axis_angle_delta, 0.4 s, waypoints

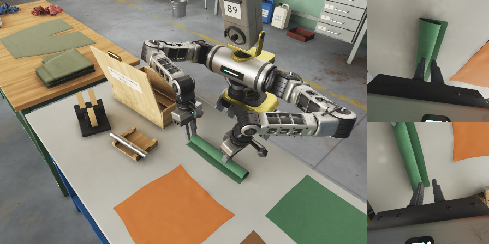R 441 51 75, 2 21 -98, 99 -12 0, 22. L 427 214 52, -2 -25 -97, 99 -11 1, 15. Base. Camera 1009 524 780, -56 -51 -66, -67 74 0

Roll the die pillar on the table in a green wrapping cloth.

right position: -3.1 -2.7 2.8; rotation: -0.99 0.17 -0.01 2.7; gripper: 2.8
left position: -3.1 -0.7 -0.1; rotation: -0.36 0.93 -0.05 0.3
base: 0.0 0.0 0.0
